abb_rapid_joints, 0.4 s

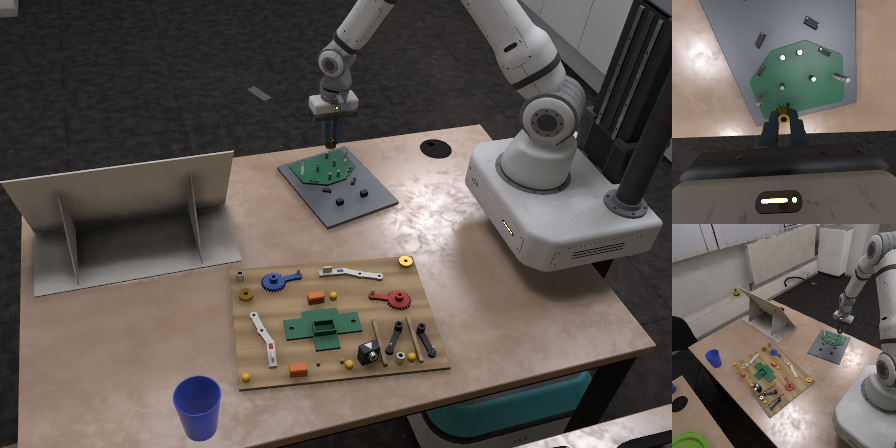R joints 42 39 113 1 27 44, 420 -327 77, 0 0 -100, 100 5 0, 15. Torso joints 486. Base. Camera 895 994 1076, -27 -69 -67, -95 30 6
MoveAbsJ [42.4,39.3,113.3,0.6,27.5,44.3], vmax, fine, tool0;
g_MoveTo 14.7;
Set_torso [486.3];
Set_base [0.0,0.0,0.0];

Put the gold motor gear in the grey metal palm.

MoveAbsJ [42.0,39.7,112.4,0.0,28.0,44.9], vmax, fine, tool0;
g_MoveTo 0.4;
Set_base [0.1,0.0,0.0];
